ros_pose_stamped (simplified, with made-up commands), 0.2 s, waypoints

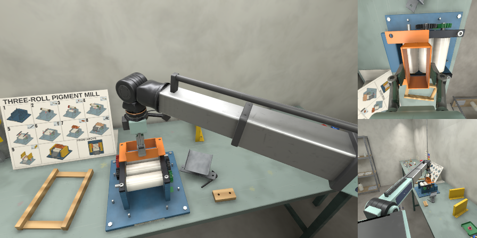R 684 -519 183, 0 0 -100, -1 100 0, 55. Base. Camera 666 -21 648, -19 -79 -58, -98 22 1
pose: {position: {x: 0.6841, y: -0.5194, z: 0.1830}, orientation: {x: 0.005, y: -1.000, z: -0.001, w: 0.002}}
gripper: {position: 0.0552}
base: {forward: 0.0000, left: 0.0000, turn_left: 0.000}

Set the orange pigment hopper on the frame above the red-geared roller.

pose: {position: {x: 0.6849, y: -0.5186, z: 0.1821}, orientation: {x: 0.004, y: -1.000, z: 0.000, w: 0.002}}
gripper: {position: 0.0503}
base: {forward: 0.0001, left: 0.0000, turn_left: 0.000}
